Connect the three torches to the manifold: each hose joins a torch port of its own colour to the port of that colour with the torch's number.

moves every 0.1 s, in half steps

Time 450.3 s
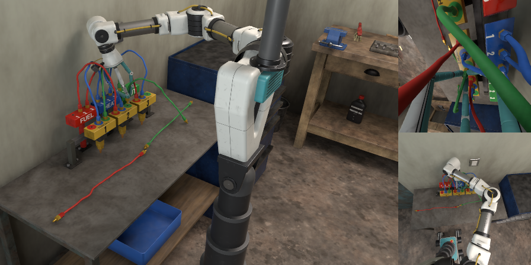C532 R442684604534594507470504595008t500491698i511506697m493507699e509603603

R499510494
R501508496
hold
Rt500520492i479488490m527481485
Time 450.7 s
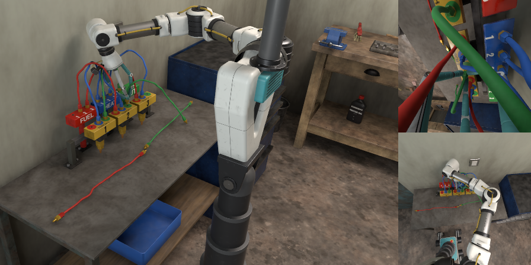C532 R441686604533594510469500595008t500491698i511506697m493507699e509604603

Rt500516494i484491493m522484489
hold
hold
R503500497
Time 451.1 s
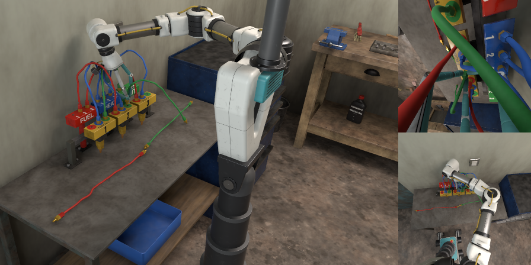C532 R441686604532594510469500595009t500491698i511506697m493508699e509604603

R503502497
R503506497
R503512497
R501516498
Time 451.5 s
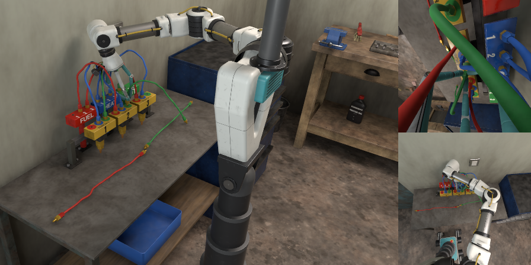C532 R442687604532594510469500595009t500491698i511506697m493508699e509604603

R501520498
hold
Rt500519493i481489492m525482487
Rt500521492i478487490m528481485
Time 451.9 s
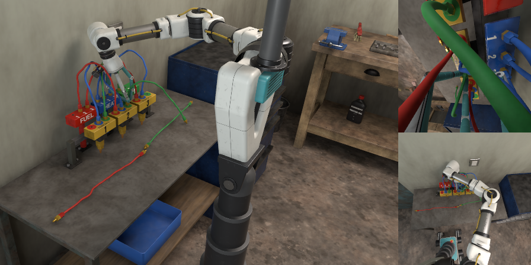C532 R442689604532594510469500595008t500491698i511506697m493507699e509605603

Rt500524490i475486488m531479482
hold
hold
hold
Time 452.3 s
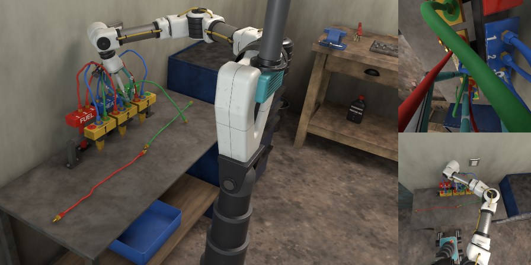C532 R442689604532594510469500595008t500492697i511506697m493508699e509606603

R503502497496500511500t500522491i476486489m529479483
R506500499493500524500t500513495i484491494m519485490
R509496502489500533500t500499500i496498500m503495497
R509494502487500540500t500492502i503502503m493500500
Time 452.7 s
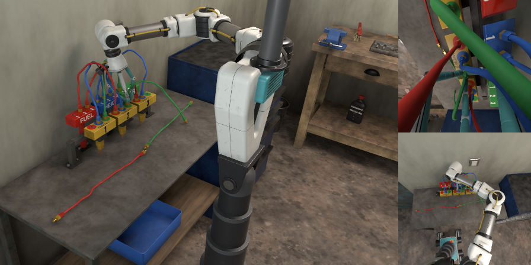C532 R442689604521598507469499595010t500489698i511506698m492507699e516605607

R507494503487500540500t500492502i503502502m492501500e599500545
R508492500487500540500t500494502i504503502m493502501
R506490501490500529500t500498500i503502501m497501500
Rt500501500m501500500
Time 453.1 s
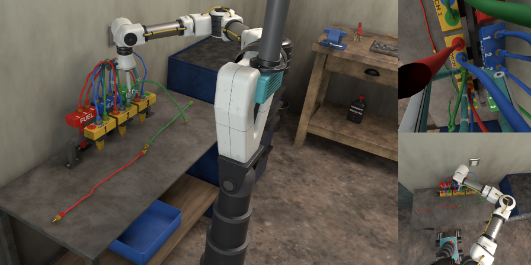C532 R442689605502600502469499595023t500482700i515509700m484509699e530606614

R499490496496500509500
hold
hold
hold
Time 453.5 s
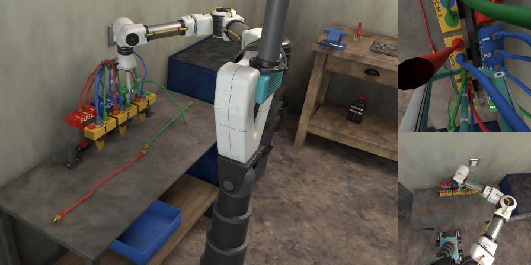C532 R441689605501600503469498595021t500484700i516509700m486508699e531606614

Ri499500500
R504492499495492503500t500506500i495497500m504498501
R506492499495476503500
R508492498495470503500t500506500i495497500m505497500
R505494497t500507498i492495497m508495497
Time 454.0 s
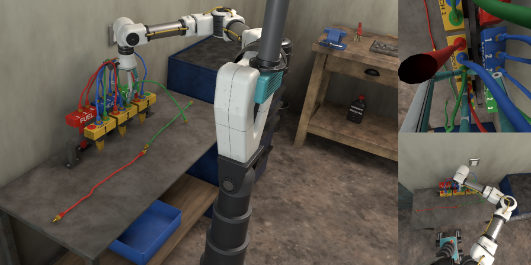C532 R442689605501600502461498592013t500488700i511506700m488507701e532606614

Rt500517494i481489492m520488491
Rt500523490i474485487m528483486
Rt500520492i478487489m525485488
Rt500517494i480488491m523487490
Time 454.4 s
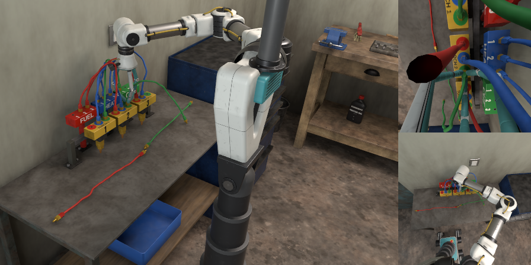C532 R442689605501600502456499590008t500491699i508506699m489507700e532606614

Ri481488491m522487490
Rt500516494
Ri482488492m521487491
Rt500515494i482489492
hold
R501492498i483489492m520488491
R499492494i482489492
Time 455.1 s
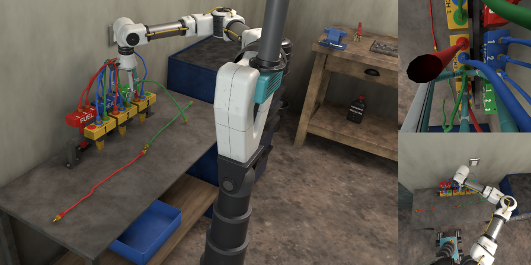C532 R442689605501600502456499590008t500490699i508505699m489507700e532606614

R497496495t500516494m521487490
R497502495i481488491m522487490
R499512494
R501520494
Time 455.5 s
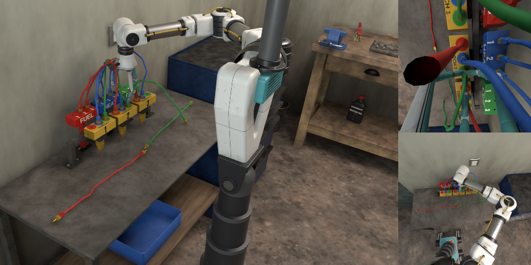C532 R441689605501600502457499590008t500491699i508506699m489507700e532606614

R503528493t500516494m522486490
R503534495t500517493i480487490m523485489
R505536495t500518493i478486489m524484489
Rt500520492i476484488m527483487
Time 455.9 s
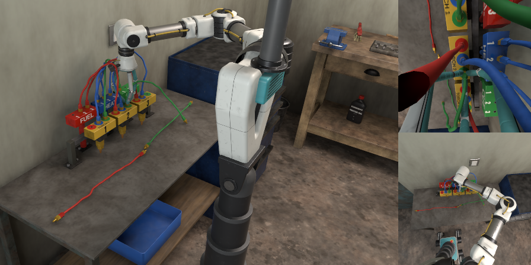C532 R441691604499600502456498590008t500491698i507506699m489507699e532608614

R503524495t500526490i470481484m534480483
R503512495t500528488i468480482m537479481
R503506497i467479481m537478480
R503502497m537479481
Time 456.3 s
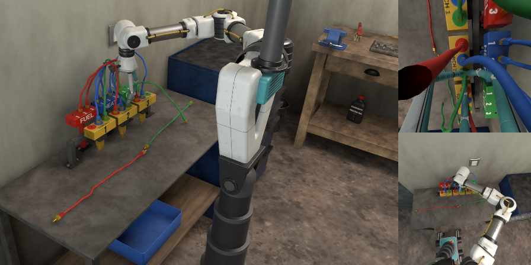C532 R441691604499600501456499590007t500491698i507505698m489506699e532608614

R503500497i468480482m536479481
hold
R503500497
hold
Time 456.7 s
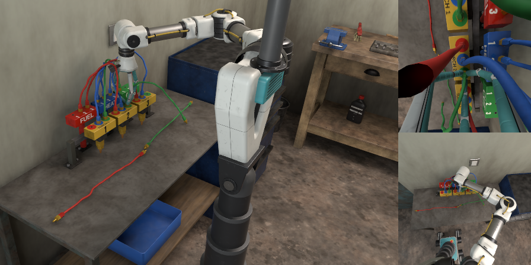C532 R441691604499600501456499590007t500491698i507505698m489506699e532608614

hold
R503496497t500514495i483489492m519489492
R503492497t500499500i499500500m500500501
R503486497i501500500m499500500
R504484499t500499500i501500500m499500500
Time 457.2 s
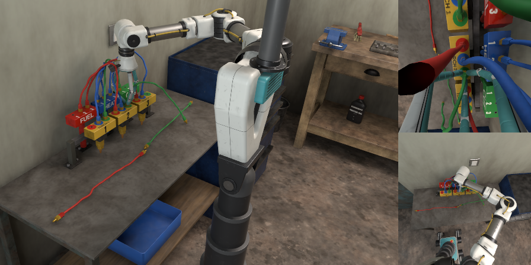C532 R441691604500600501456499590011t500489699i509507699m488507700e532607614

Rt500499499i501500499m499500499
R501488498t500498499i501501499m498501499
Rt500498500
Rm499501500
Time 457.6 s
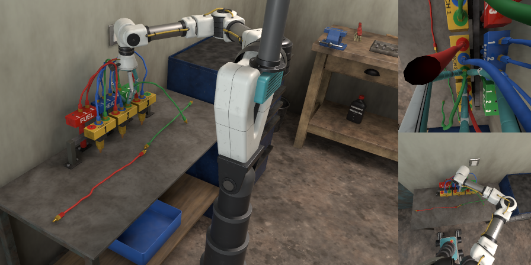C532 R442690604500600501456499590015t500487698i511508698m486508699e532607614

Ri502501500
R501494498t500498501i503501501
Rt500500501i500499501m501499500
Rt500503501i498498501m503498501
R501494496t500504500i497497500m503498500
Rt500504500i496497500m504497500
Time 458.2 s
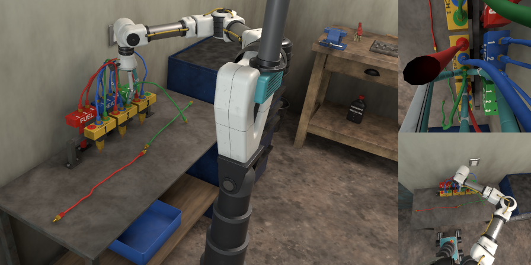C532 R442690604500600501456499590013t500488700i511507700m488507700e532607614

Rt500505498i494496498m506496498
Rt500514494i483490492m518490492
Rt500523490i472484485m529484485
R501496496t500523490i471483484m530483484
Rt500523490i471482484m531482484
Ri471482484
hold
R501494498m531482483
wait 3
R501492496
R501490496
hold
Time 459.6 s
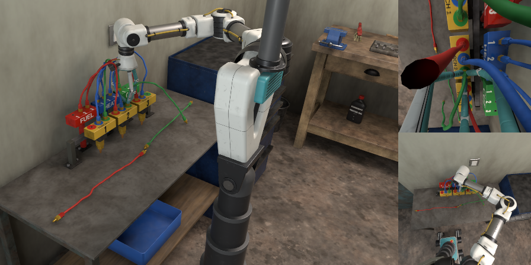C532 R442690604500600501457499590008t500491698i508506699m490506699e532607614

hold
R503496495t500527488i465478479m537479479
R503502495t500528487i464477478m538478478e502496501
R503510495e504504501
R503516495e504506501
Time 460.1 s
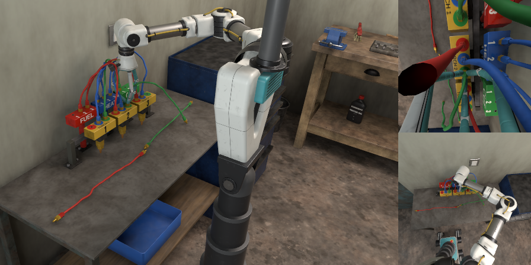C532 R442690604500600501457499590007t500491698i508506698m490506699e532606614

R503518495t500528487i463477477m540478477
R501520496t500529486i462476476m541477475
hold
R503520493
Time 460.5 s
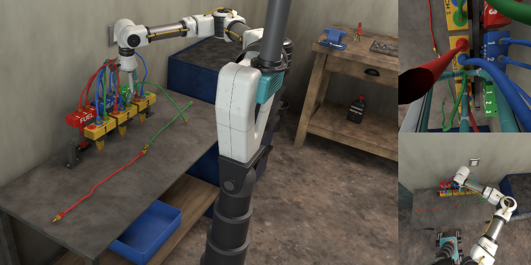C532 R441690604499600501457499590007t500491697i508506698m490506698e532607614

R504520493
R504522493
R507522494
Rt500531485i461476476m541476476
R505524497
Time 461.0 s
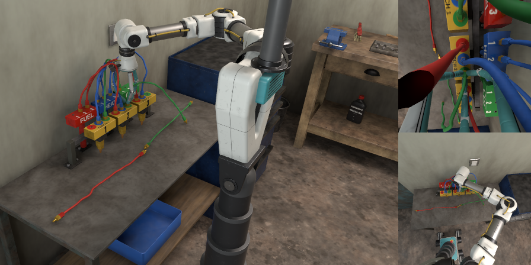C532 R441690604499600501457498590007t500492697i508506698m490506698e532607614

hold
R503526497
R503526495
hold
